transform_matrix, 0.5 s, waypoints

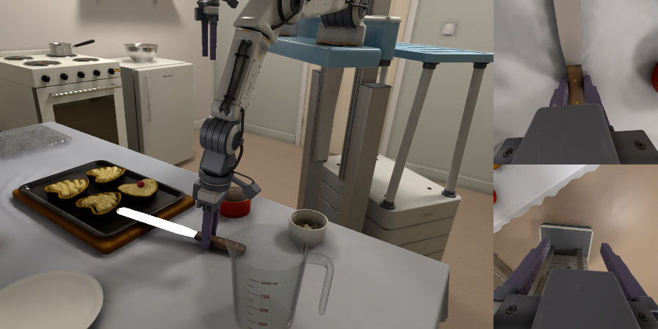R 580 -70 347, 0 0 -100, 0 -100 0, 80. L 720 432 15, 8 -6 -99, -63 -78 0, 23. Camera 892 1051 471, -35 -85 -39, -93 36 4
right matrix: 1.000 0.000 0.000 0.580 0.000 -1.000 0.000 -0.070 0.000 0.000 -1.000 0.347; gripper: 0.080
left matrix: 0.774 -0.628 0.080 0.720 -0.625 -0.778 -0.063 0.432 0.102 -0.001 -0.995 0.015; gripper: 0.023

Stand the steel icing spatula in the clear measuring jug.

left matrix: 0.774 -0.628 0.079 0.720 -0.625 -0.778 -0.064 0.432 0.101 0.000 -0.995 0.015; gripper: 0.013
